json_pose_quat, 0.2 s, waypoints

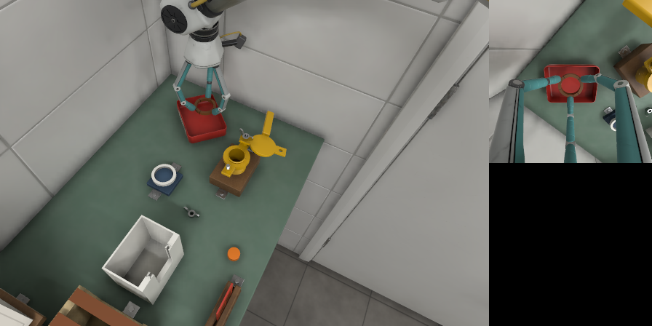R 323 -770 60, 0 0 -100, 7 100 0, 48, tips 0 -30 199, 26 16 199, -27 15 199. Base. Camera 220 -203 674, -1 -55 -83, -99 -9 8
{"arm": {"position": [0.323, -0.770, 0.060], "rotation": [0.002, 0.034, 0.999, -0.001], "gripper": 0.048, "thumb": [0.000, -0.030, 0.199], "index": [0.026, 0.016, 0.199], "middle": [-0.027, 0.015, 0.199]}, "base": [0.000, 0.000, 0.000]}

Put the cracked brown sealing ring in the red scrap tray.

{"arm": {"position": [0.324, -0.766, 0.036], "rotation": [0.001, 0.031, 1.000, 0.000], "gripper": 0.034, "thumb": [0.000, -0.020, 0.197], "index": [0.013, 0.008, 0.195], "middle": [-0.013, 0.008, 0.196]}}
